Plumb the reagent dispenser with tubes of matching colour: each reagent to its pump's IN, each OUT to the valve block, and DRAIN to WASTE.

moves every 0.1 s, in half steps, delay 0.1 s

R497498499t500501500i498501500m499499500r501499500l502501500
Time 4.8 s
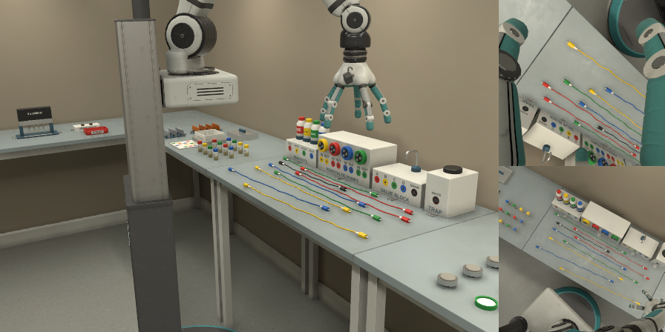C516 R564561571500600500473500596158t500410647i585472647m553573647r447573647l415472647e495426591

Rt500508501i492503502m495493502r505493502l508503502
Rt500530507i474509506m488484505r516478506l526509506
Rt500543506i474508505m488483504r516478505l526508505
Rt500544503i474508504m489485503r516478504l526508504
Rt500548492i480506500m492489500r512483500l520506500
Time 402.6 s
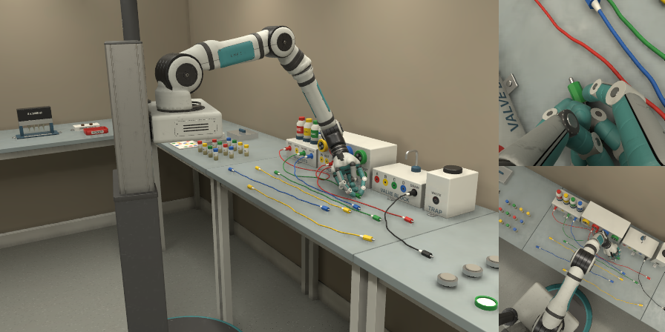C516 R585642657525576441470565570019t500530592i513496647m497492629r507488611l486495647e517512663

Ri497501500
Ri497500500r503498494
hold
Rt500498507l503501500
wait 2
R498498497
hold
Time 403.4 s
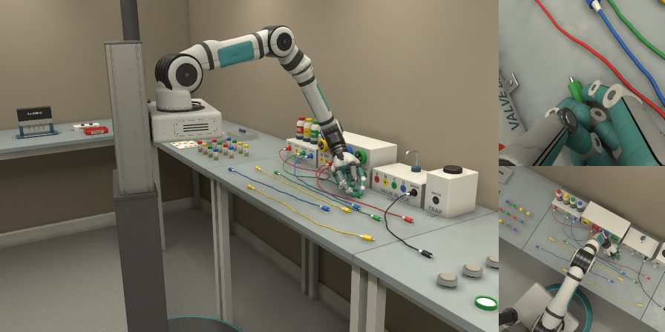C516 R585642657525576441470565570019t500530592i513496649m496492629r507488611l487496649e517512663

R500496496
R500492496
R499488498
R499482498t500497506
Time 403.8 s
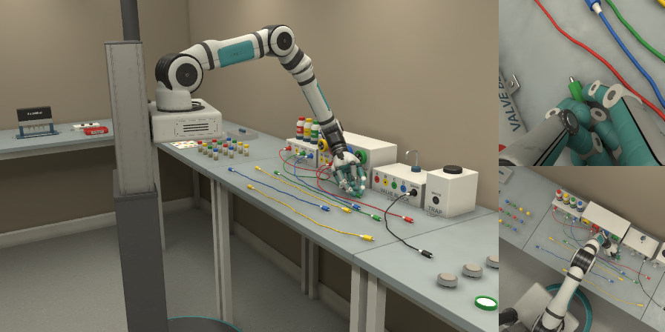C516 R585640657525576441470564570019t500530592i513496649m496492629r507488611l486496650e517511663

R499476498t500498506
R499474498i496501499
R499474498t500498507l503501499
R499478498t500498507
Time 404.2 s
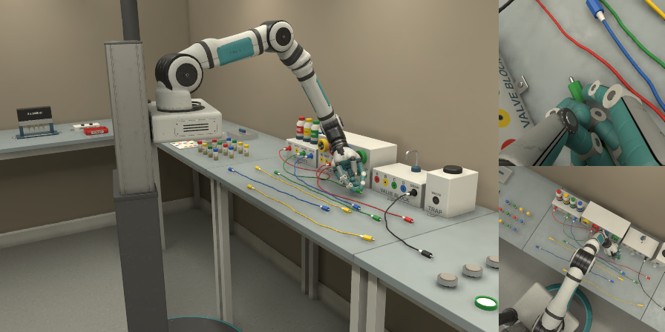C516 R585636657525576441470564570019t500530593i513496649m496492629r507488611l486496650e516507662

R498486497
R499494498
hold
hold
hold
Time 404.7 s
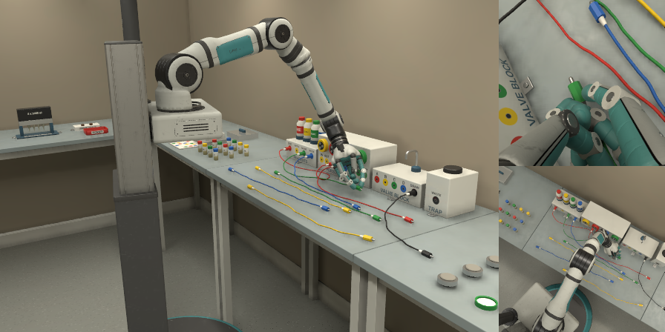C516 R585634657525576441470564570019t500530593i513496649m496492630r507488612l486497650e516505662

R495492499498494501500
R491486501497488502500
R483486503495480503500
R476490503493472504500
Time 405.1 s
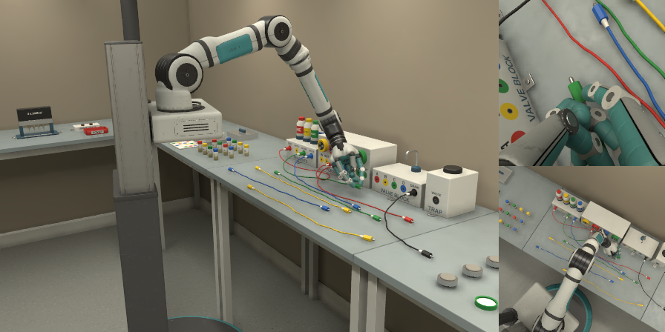C516 R584633657529575441463566566019t500530594i513496649m496492630r507488612l486497650e514503663

R471492506491466505500
R469496507490462506500
R469498507489462504500
R469498507490464503500
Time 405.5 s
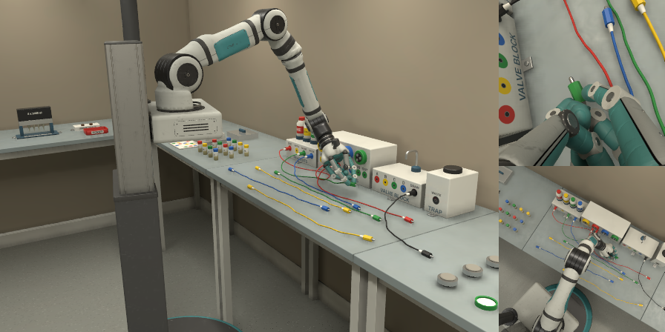C516 R577632660543572446444568546019t500530593i513496649m496492630r507488612l486497650e510497665

R471498510490462503500
R472498512490462503500
R475498517490462503500
R481496518490462503500
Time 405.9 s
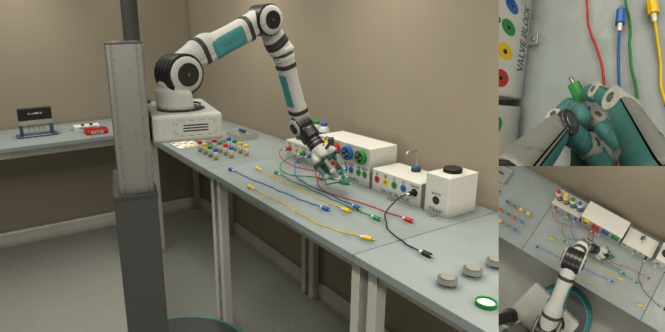C516 R573632663554570453433569527019t500530593i513496649m496492630r507488612l486497650e507494668

R486496520490462503500
R492496521490464503500
R497496523490464503500
R502496522491462505500
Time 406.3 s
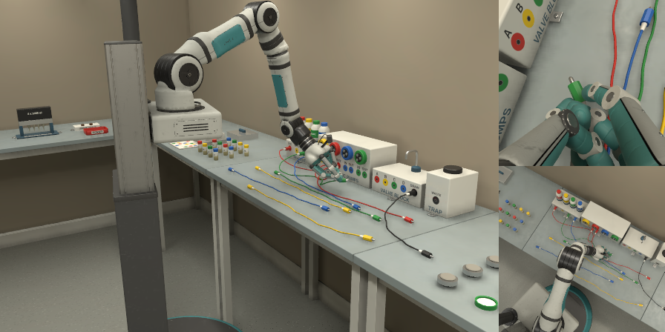C516 R571631669564569466427568499019t500530593i513496649m496492630r507488612l486497650e505492669

R503496521491462505500
R503496521491462505500
R506496522490462503500
R508494521491462505500
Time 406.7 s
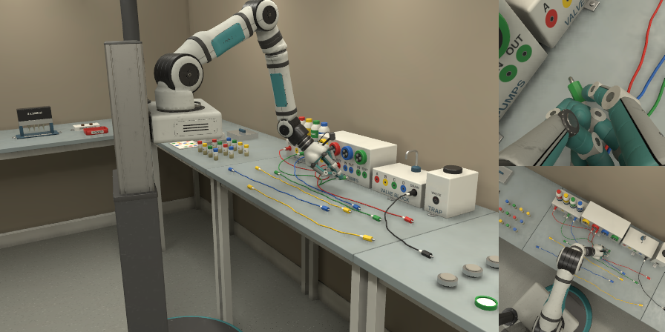C516 R573631674569569478428565476019t500530593i513496649m496492630r507488612l486497650e505490668

R511496519494462506500
R515496517497462507500
R516498516500462507500
R520498514500462507500
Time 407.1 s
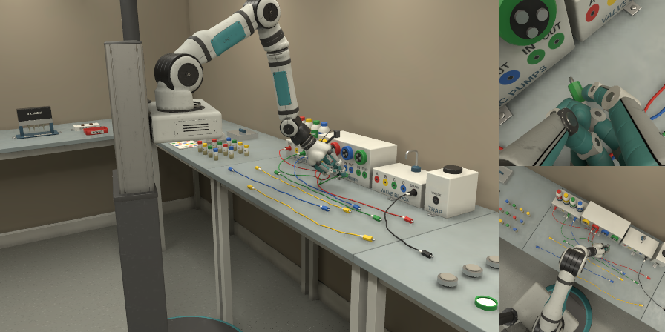C516 R576631679569573498435560452019t500530593i513496649m496492630r507488612l486497650e506488663

R521498511499468505500
R523498512498474504500
R524500513499484503500
R524500513
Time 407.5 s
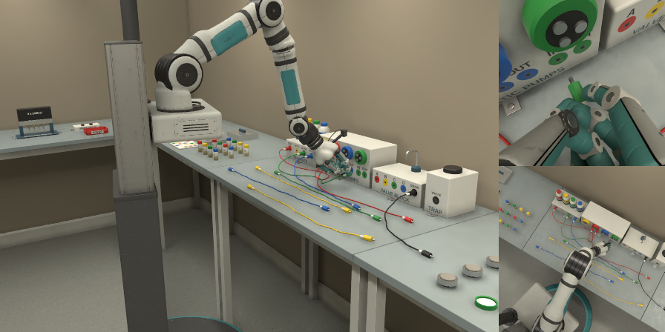C516 R581631682566574507442557442019t500530593i513496649m496492630r507488612l486497650e509489659

R516500507
hold
hold
hold
R503496501
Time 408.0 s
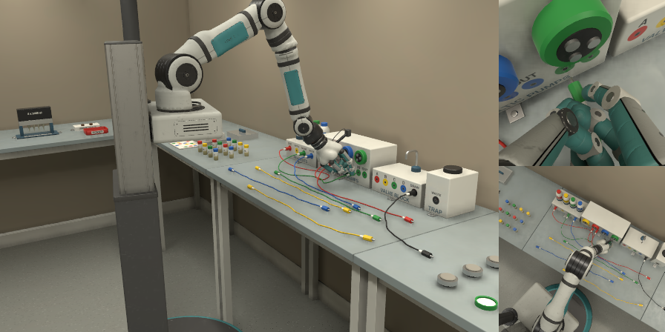C516 R583631683566575508442557442019t500530593i513496649m496492630r507488612l486497650e510489659

R508496505500502500500
R509498507
R508500505
R508498502502500499500
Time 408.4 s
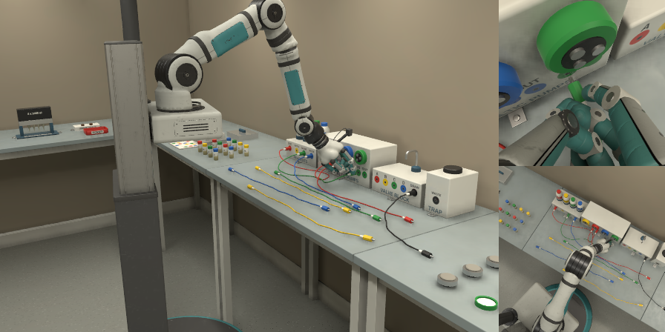C516 R585631685566575507442557442019t500530593i513496649m496492630r507488612l486497650e510490660

R508496502504500495500
R505498501506500490500
R504498502507500484500
R503498501507500489500
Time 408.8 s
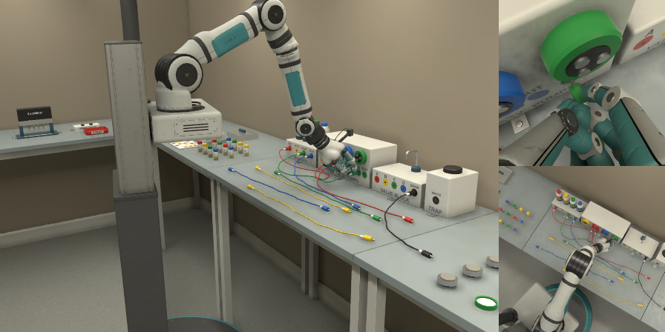C516 R586631685570571509445561444019t500530594i511497648m496492630r507488612l488497649e511492660

hold
Rt500497505
Rt500497505r503498494
R499498498
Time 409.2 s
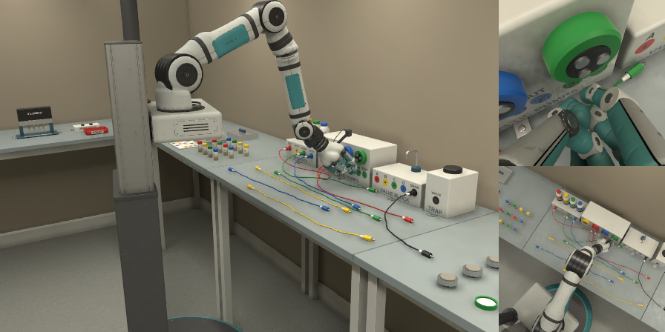C516 R587631686572568511447565446019t500530592i510497648m496492630r507488612l489497649e511492660

Ri503499500l497498500
hold
Rt500498506
Rt500499507i503499500l497499500
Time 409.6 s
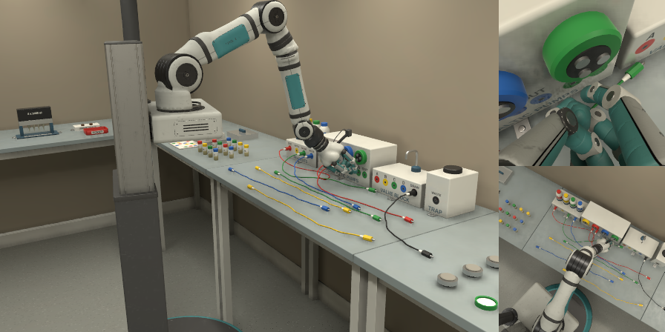C516 R587631686572568511447565445019t500529593i512496648m496492629r507488611l486496649e511493660

Rt500499507i503499500l497499500
Rt500499507i503499500l497499500
Ri503499500l497499500
Rt500497505i503499500l497499500
Ri503499500l497499500
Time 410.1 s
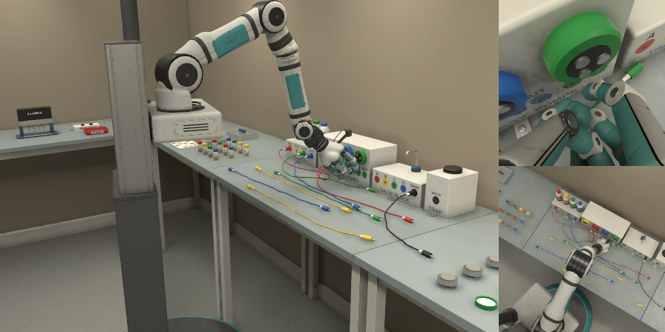C516 R587631686572568511447565445019t500530593i516495647m496492630r507488612l483495648e511493660

hold
Ri501500499l499500499
Rl500500499
hold
Rt500498507m495496494r504498493l501500499
R495498496503506501500
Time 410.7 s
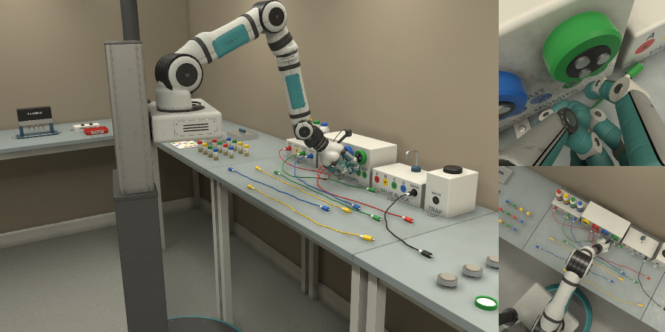C516 R587631686572568511447565445019t500529593i517494646m496492630r507488611l482494647e511493660

R492500495504512502500m495496494
R487500494508518505500
R484502493513524506500t500498506
R486504492517530509500t500498505r504498493
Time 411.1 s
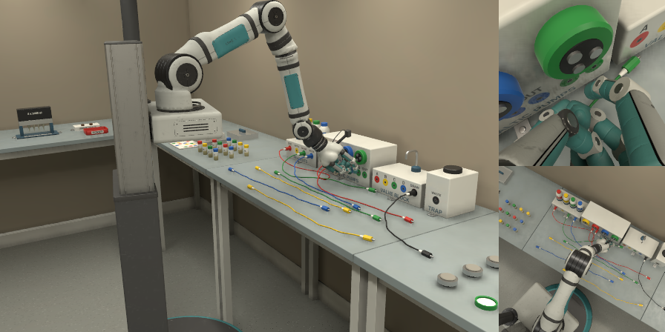C516 R585631685571570506438566457019t500530593i517494646m496492630r507488612l483494647e510492662

R489508490517532509500
R498510489516532507500t500498506
R501512490517532506500
R505512492517532506500t500498507
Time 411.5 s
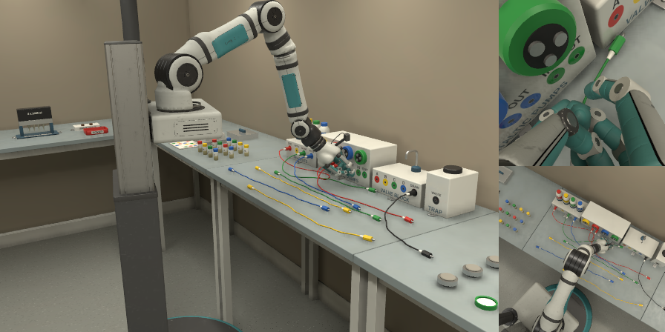C516 R584634683568574498427566481019t500530593i517494646m496492630r507488612l483494647e510493663

R507512491516532504500t500498507
R507510491514528503500
R503508493513522502500
R503504493510516501500
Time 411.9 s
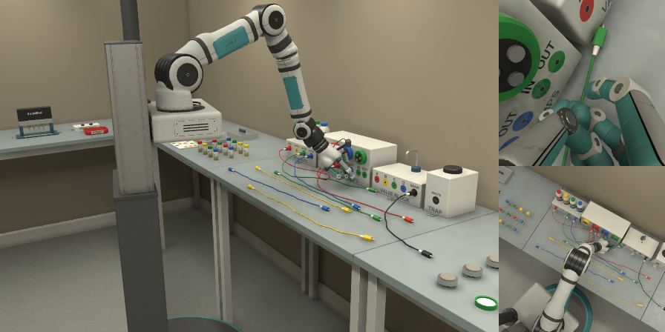C516 R585637681565576493424565502019t500530594i517494646m496492630r507488612l483494647e511496664

R501504495505512501500t500498505
R501500497503506501500t500497505
R499498498
hold
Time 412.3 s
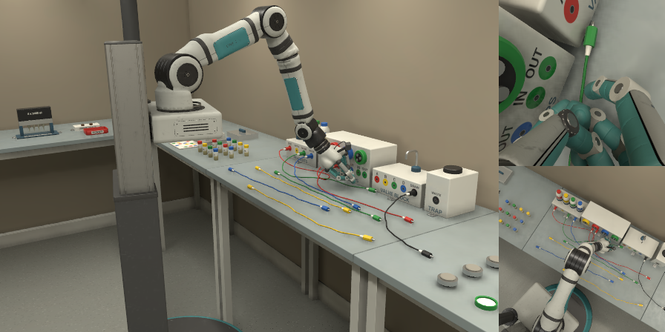C516 R585637681564577491424564510019t500530592i517494646m496492630r507488612l483494647e511496664

Rt500498506
R501500497t500499507m494495492r504497492
R508510502t500499508
R513520506
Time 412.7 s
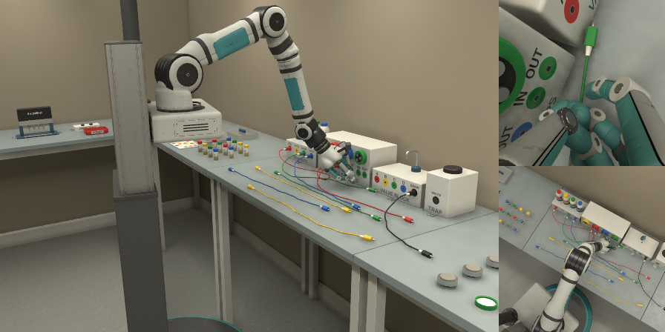C516 R586638681564576492424564509020t500530594i517494646m496491629r507487611l483494647e511497664

R505522501
R497516495
R484508484500504500500t500497505
R478502478500510500500
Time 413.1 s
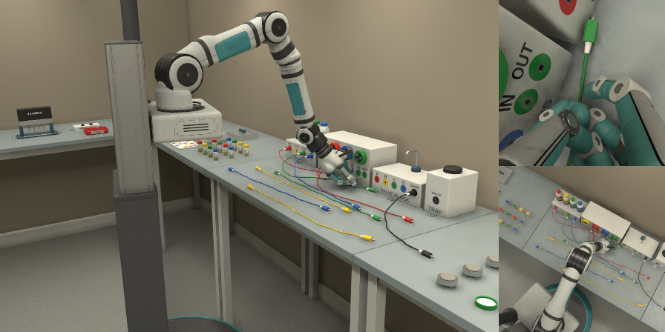C516 R586642681564577491424564510020t500530593i517494646m496491630r507488612l483494647e512501664

R478498476501518497500
R484498477500526496500t500498506
R486500476498534497500
R488500477498538497500t500498507
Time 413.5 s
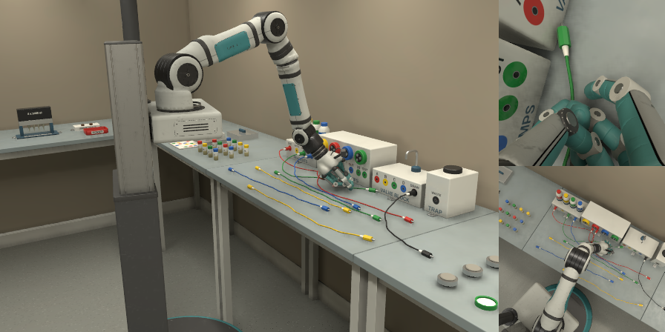C516 R582643676563575479429566523020t500530593i517494646m496491630r507487612l483494647e511501667

R490498476498540497500
R488498477499540498500
R489498478500538500500t500498506
R491498477500538500500
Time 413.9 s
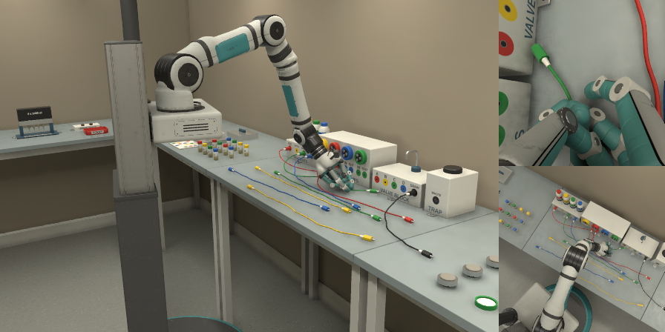C516 R580642671555574461439567542020t500530593i517494646m496491629r507487612l482494647e511504669

R493498476501538502500t500498506
R494498478502536503500t500498505
R494498482504532502500
R495498487504526502500t500498506
